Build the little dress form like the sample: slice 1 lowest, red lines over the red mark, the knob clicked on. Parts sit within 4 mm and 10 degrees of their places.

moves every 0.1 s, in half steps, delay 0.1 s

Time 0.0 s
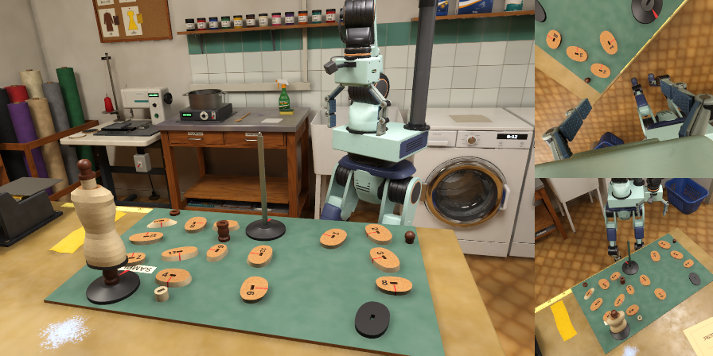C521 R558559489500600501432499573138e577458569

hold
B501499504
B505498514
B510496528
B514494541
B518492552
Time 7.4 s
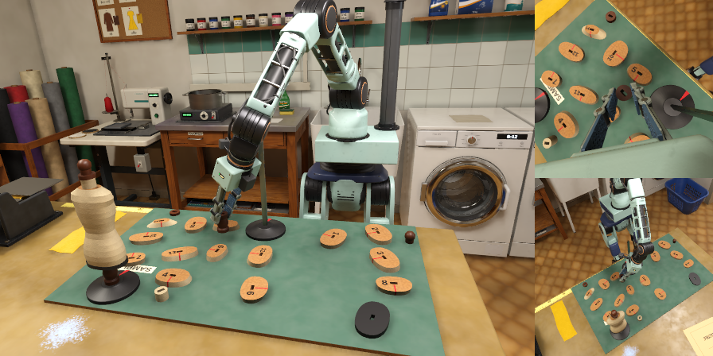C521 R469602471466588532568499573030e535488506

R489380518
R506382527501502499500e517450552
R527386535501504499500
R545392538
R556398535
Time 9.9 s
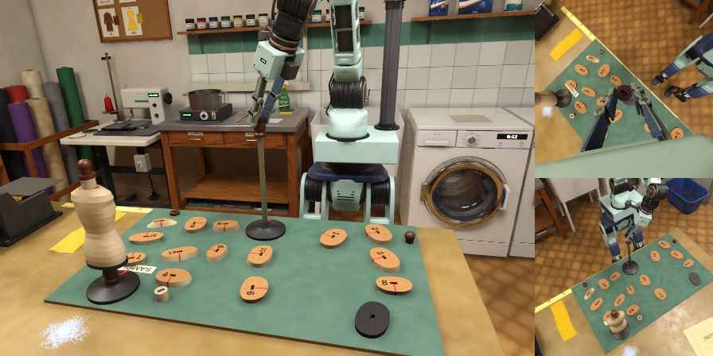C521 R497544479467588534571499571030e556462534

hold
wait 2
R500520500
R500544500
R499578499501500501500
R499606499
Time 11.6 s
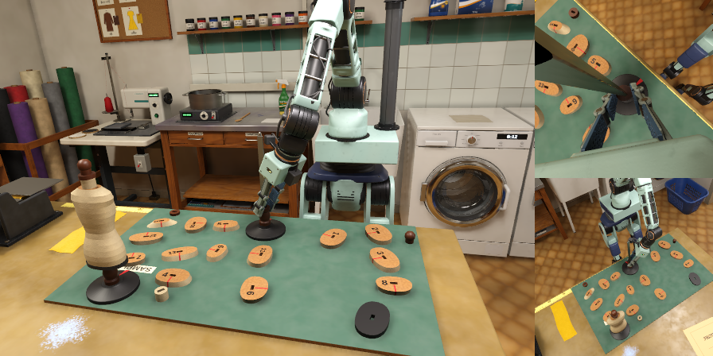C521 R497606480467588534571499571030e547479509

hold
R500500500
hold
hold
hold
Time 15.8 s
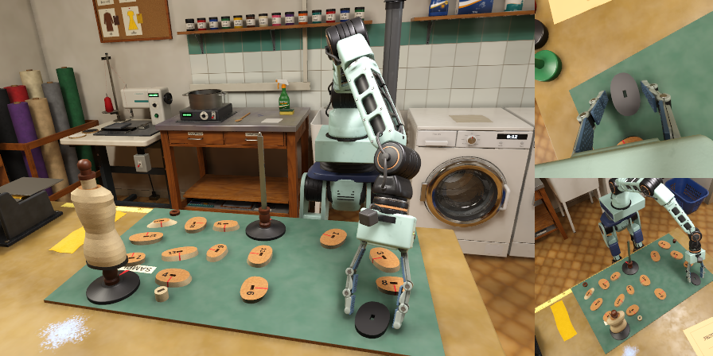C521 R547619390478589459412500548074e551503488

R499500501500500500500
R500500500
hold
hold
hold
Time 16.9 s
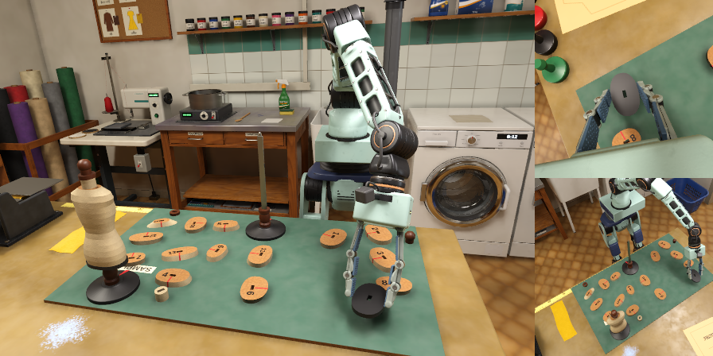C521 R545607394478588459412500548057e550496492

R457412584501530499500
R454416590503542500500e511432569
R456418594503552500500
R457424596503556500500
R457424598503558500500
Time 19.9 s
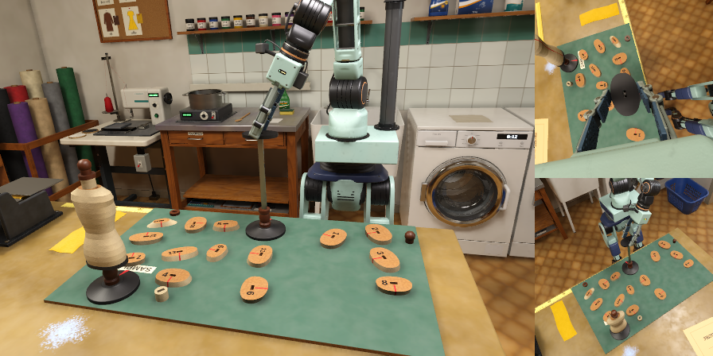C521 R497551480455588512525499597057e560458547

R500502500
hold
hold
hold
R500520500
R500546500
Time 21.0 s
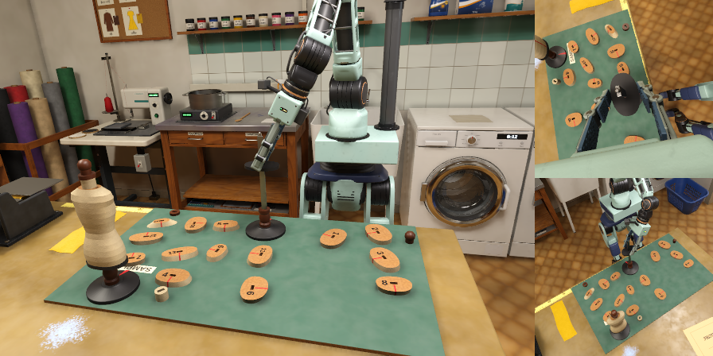C521 R497575480455588513525499597057e554461537

R501608501e475534436
R500580500e483530451
R500548500e490520471
R501522501e495510486
R500510500500500500517e497504494
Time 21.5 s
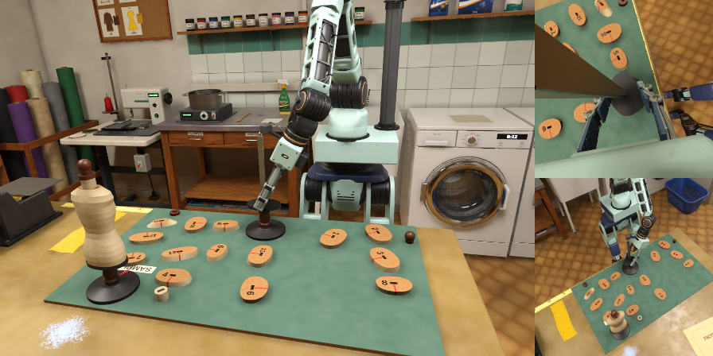C521 R497600480455588512525499597057e548469522

hold
hold
hold
hold
hold
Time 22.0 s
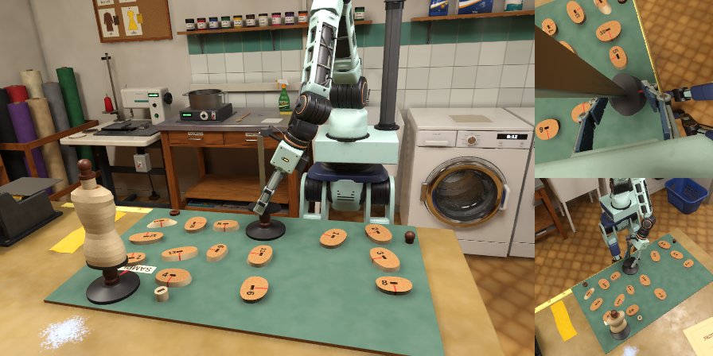C521 R497602480455588512525499597075e548470522

R513494496
R532486493
R560480483500506500500
R582482474500514500513
R590504465500522500500
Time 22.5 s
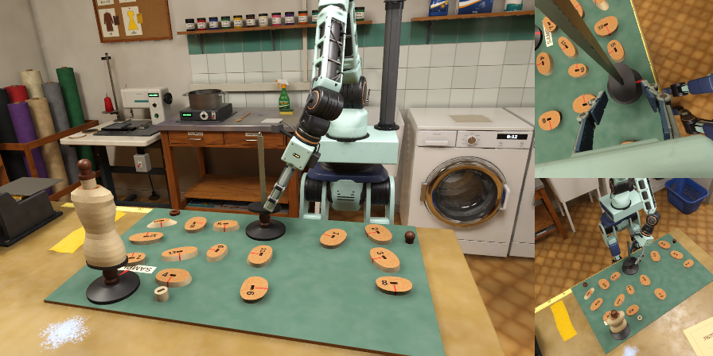C521 R506598478455588514528500596075e551469522

R591528461500530500531
R590546462500532500500
R588550469500530500500e516546434
R581546470500522500500
R568540468500512500500
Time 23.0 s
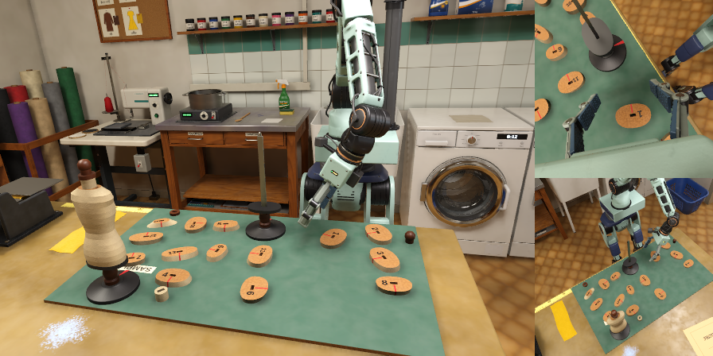C521 R531607468460588525553500585106e558477508

R547528474
R529518484
R512508492499500499500
hold
hold
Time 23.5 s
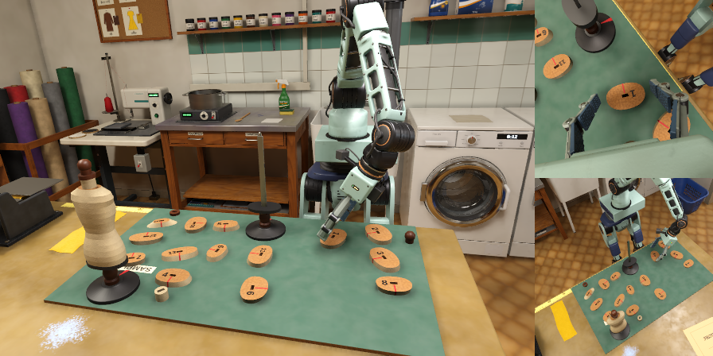C521 R540613463461588527556500583106e562484500

hold
R500512500
R499524499
R499528499
R500524500
R501514501
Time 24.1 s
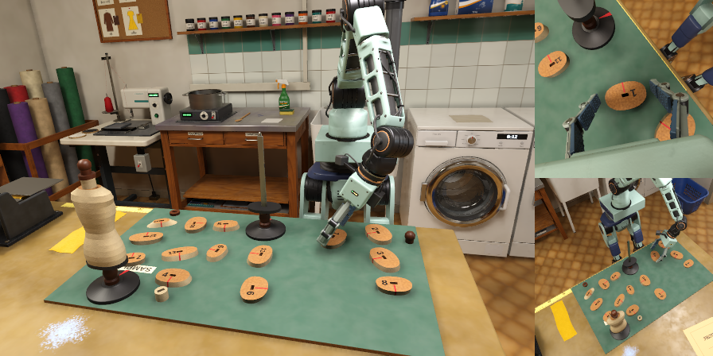C521 R540617463461588527556500583106e562486498

hold
R500500500
R500500500500500500474
hold
hold
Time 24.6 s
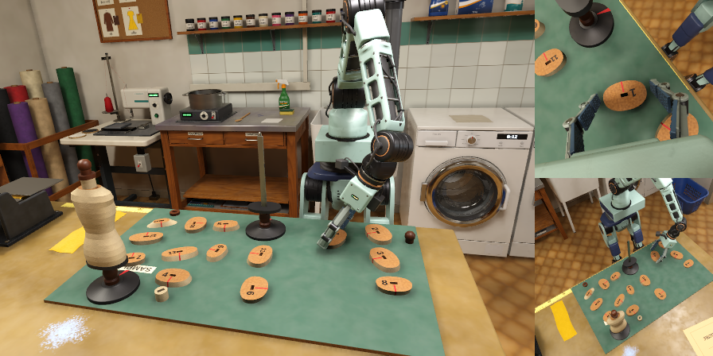C521 R540619463461588527556500583099e563487497

hold
hold
hold
hold
R500500500500500500490
hold
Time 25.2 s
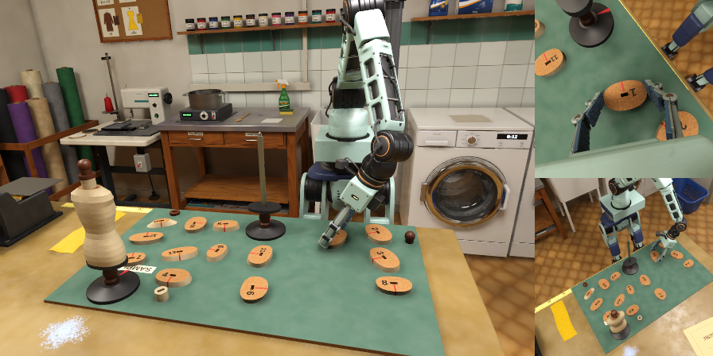C521 R540619463461588527556500583087e563487497

hold
hold
hold
R500480500
R496456498500502500500
R485424498500508500500e484464536
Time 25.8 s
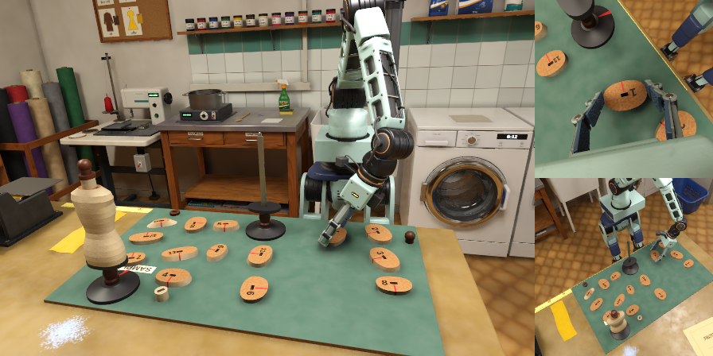C521 R540616463461588527556500583087e563486498

R472400496500516500500e478460544
R463388495501532499500e477468540
R459384496501548499500e477478529
R456386496503556500500e478488520
R453388499501556501500e477494513
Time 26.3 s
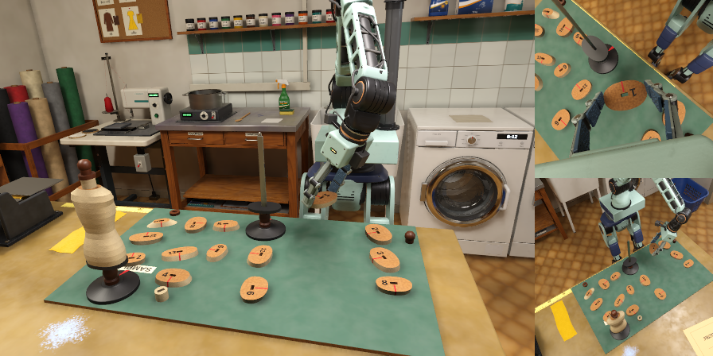C521 R531587462471588536577500564087e557477509

R449386500501558501500
R447386504501558501500
R443392508503558500500
R438396515503558500500
R431408528501556501500
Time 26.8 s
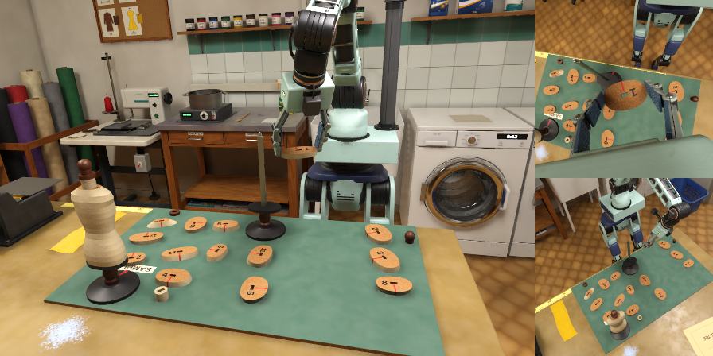C521 R517557463494588547599500514087e550476512

R424422544501554501500
R423456561503544500500
R431490567503528500500
R453510556501514501500
R474514537
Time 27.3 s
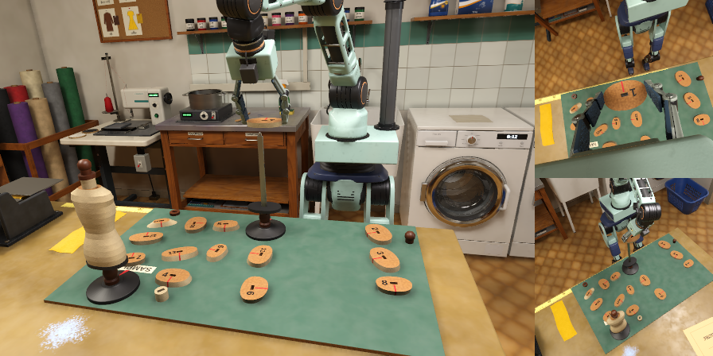C521 R498544477512588547597500475087e540476516

R491510517501500501500
hold
R499500499
Re493500504
hold
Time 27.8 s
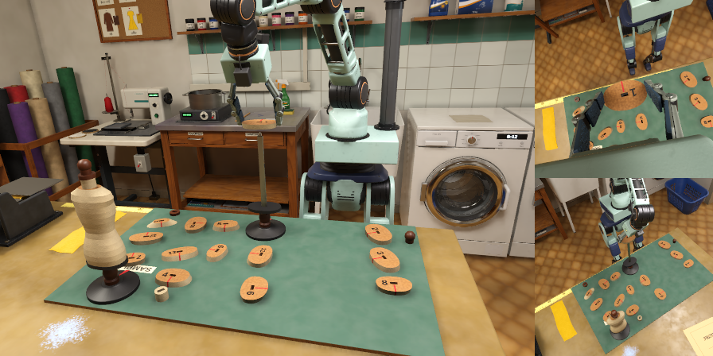C521 R496545480512588547597500475087e540475518

hold
R500512500
R499522501
R499526501
R500524500
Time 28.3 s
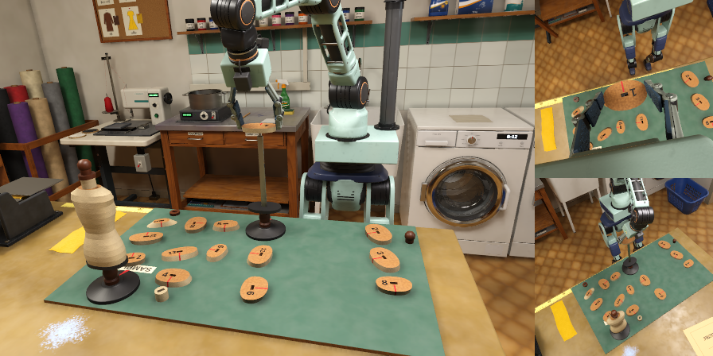C521 R496548480512588547597500475087e539475518

R501516499
R500510500
R500504500
R501502499
R501502499
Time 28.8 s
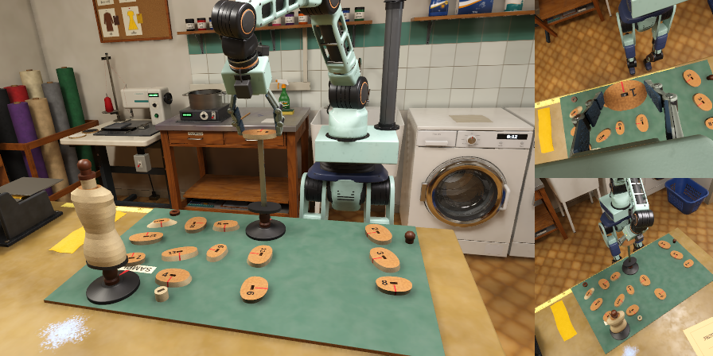C521 R496552480512588547597500475087e539475518

R500502500
R499502501
hold
hold
R500518500
R500544500
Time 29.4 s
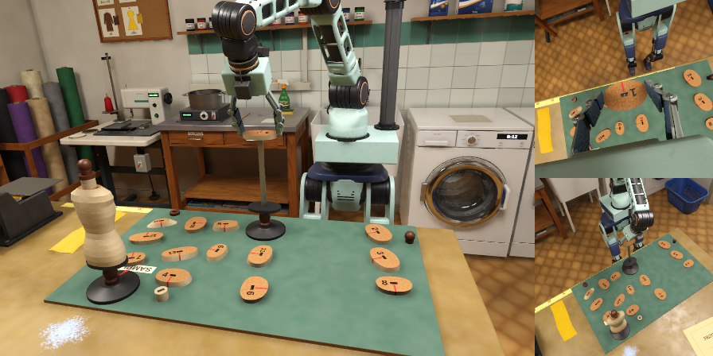C521 R496552480512588547597500475087e539475518

R500578500
R500606500
R500618500
R500620500e479530476
R500612500
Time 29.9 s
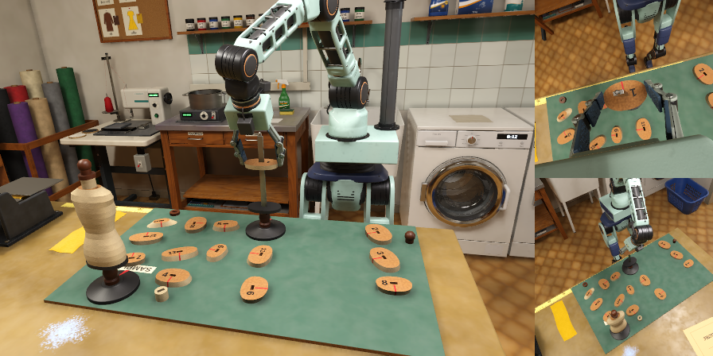C521 R496575480512587547597500475087e536480513

R500604500
R500576500
R500548500
R500522500
R501510501499500501518
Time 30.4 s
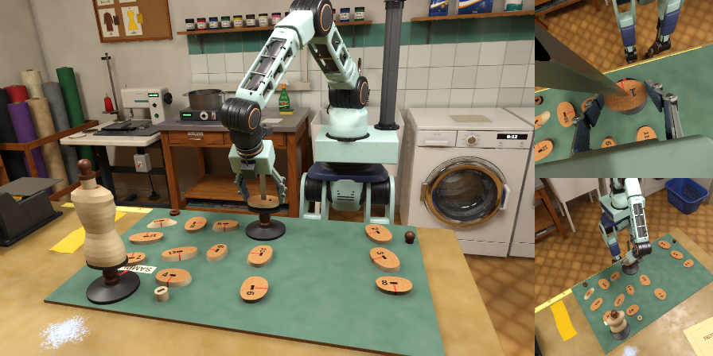C521 R496599480512587547597500475087e532489506

hold
hold
hold
hold
hold
